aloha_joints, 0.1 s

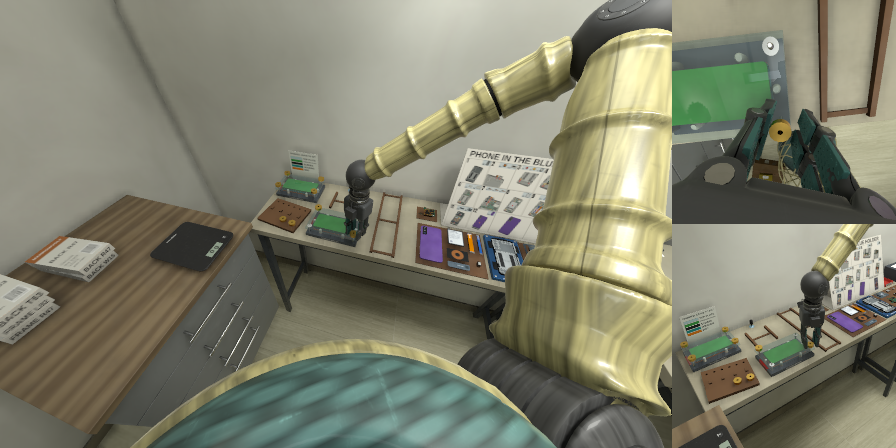R joints 134 41 25 122 -75 -48 -64, 615 -269 71, 0 0 -100, -86 -51 0, 32. Torso joints 664. Base. Head -19 46. Camera 127 -26 663, 66 -23 -72, -33 -95 0
[2.338, 0.715, 0.434, 2.130, -1.301, -0.838, -1.122, 0.28, 0.664, 0.000, 0.000, 0.000, -0.331, 0.802]

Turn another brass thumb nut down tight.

[2.321, 0.712, 0.447, 2.109, -1.295, -0.850, -1.132, 0.28, 0.665, 0.000, 0.000, 0.000, -0.329, 0.802]
